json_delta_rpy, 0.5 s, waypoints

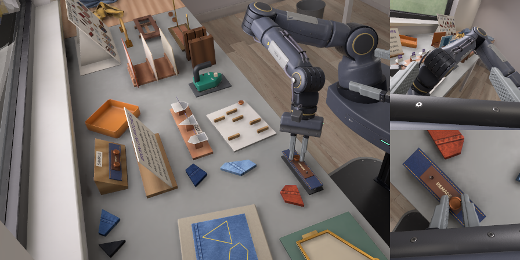R 474 -21 46, 33 25 -91, 61 -79 0, 18. L 344 54 319, 22 -97 -7, -94 -24 24, 110. Camera 1012 494 826, -31 -68 -66, -85 51 -13

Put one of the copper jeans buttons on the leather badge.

{"right": {"position": {"x": 0.4, "y": 0.1, "z": -6.4}, "rotation": {"roll": -0.1, "pitch": 0.4, "yaw": 0.0}, "grip": 0.00}, "left": {"position": {"x": 0.1, "y": -0.1, "z": -0.1}}}
